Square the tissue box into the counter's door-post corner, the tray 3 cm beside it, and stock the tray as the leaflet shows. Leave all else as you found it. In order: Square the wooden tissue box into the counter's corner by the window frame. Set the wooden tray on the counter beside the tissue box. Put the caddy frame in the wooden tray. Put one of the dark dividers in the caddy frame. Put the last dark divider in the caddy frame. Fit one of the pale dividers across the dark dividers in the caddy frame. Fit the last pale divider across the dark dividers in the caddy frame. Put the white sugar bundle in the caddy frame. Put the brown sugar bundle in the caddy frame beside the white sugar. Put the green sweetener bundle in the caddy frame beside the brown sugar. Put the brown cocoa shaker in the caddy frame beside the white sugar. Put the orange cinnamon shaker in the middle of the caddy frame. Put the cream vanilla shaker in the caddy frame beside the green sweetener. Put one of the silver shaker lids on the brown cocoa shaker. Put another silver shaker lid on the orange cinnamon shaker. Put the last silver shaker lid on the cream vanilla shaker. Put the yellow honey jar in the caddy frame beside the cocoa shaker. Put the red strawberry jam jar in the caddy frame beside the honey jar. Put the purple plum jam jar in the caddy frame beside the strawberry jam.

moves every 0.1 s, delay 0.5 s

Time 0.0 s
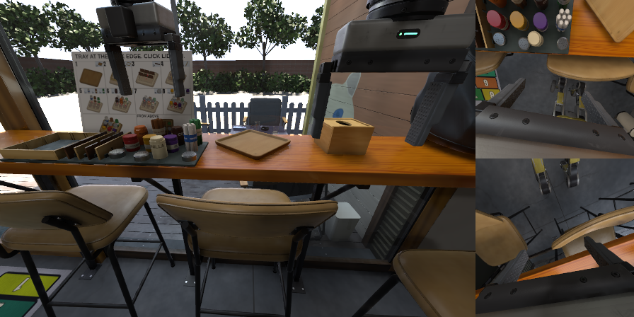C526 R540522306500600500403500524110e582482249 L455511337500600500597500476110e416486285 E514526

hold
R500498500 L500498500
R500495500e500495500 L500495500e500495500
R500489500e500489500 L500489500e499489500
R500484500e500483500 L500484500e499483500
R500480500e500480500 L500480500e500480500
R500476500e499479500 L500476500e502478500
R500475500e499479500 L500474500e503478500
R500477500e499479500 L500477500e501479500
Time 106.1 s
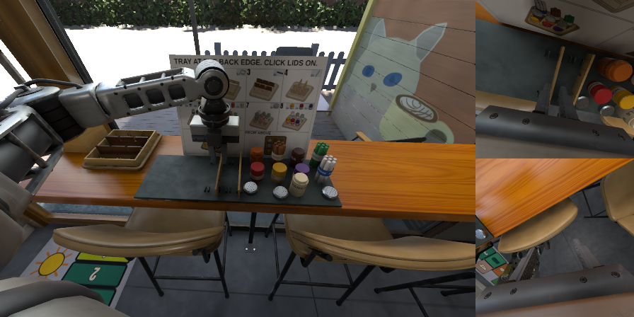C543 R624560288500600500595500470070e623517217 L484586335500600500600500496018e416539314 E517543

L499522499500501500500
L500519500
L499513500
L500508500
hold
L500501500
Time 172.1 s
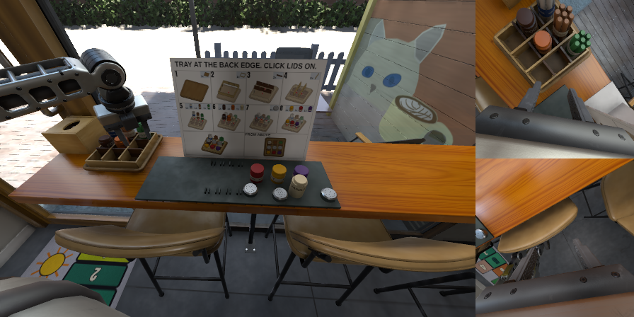C543 R624562288500600500595500470070e624517217 L424581353484596521581500559052e383532288 E517543

L561501486500507499500
L561500486500507500500
L561501486500508500500
L561501486500508499500
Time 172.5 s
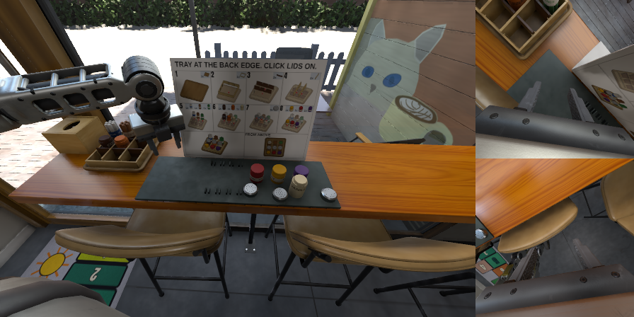C543 R624562288500600500595500470070e624517216 L449583343487596523587500549052e392532299 E517543

L561501486500507499500e555498517
L561501486500507500500e557496512
L561501486500508500500e559497507
L561501486500508500500
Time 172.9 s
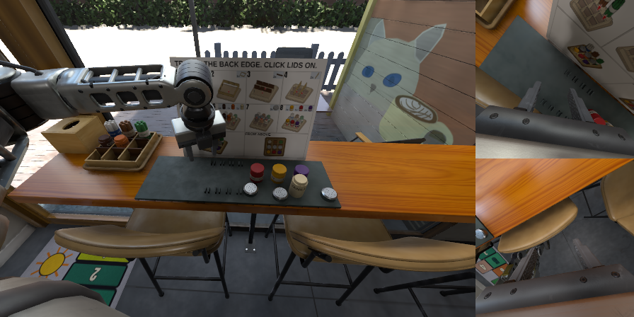C543 R624561288500600500595500470070e624517216 L476582337489596524592500539052e410530312 E517543

L560499487500508499500
L556502487500507499500
L546501490500506499500
L534501493500504499500
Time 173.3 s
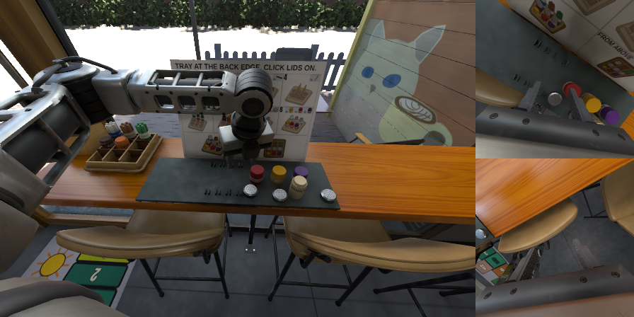C543 R624562288500600500595500470070e624518216 L499584332492597525595500530052e435531320 E517543

L521500496500503499500
L512500498
hold
hold
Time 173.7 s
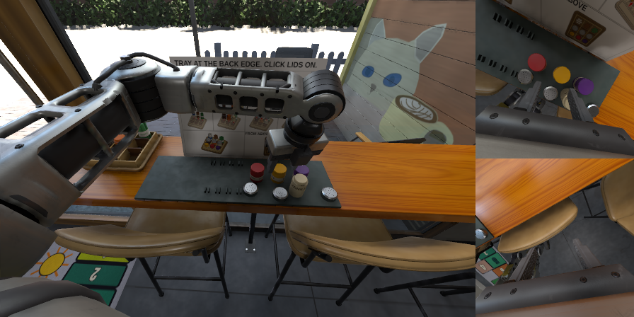C543 R624561288500600500595500470070e624517217 L525583326494597525598501519052e459530319 E517543

L500500500
hold
hold
L498509499e497501501
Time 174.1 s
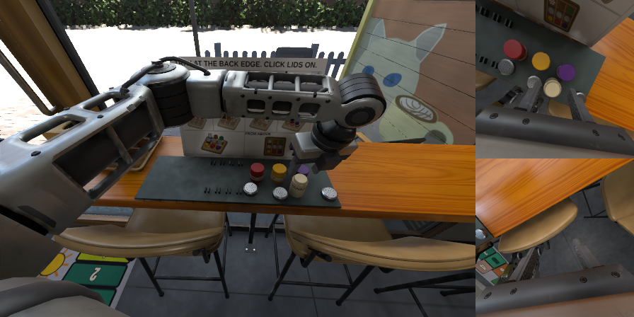C543 R624561288500600500595500470070e624517217 L538583323496597525599500513052e469531316 E517543

L496517498
L496519498
L498516499
L500511500
L500506500500500500460
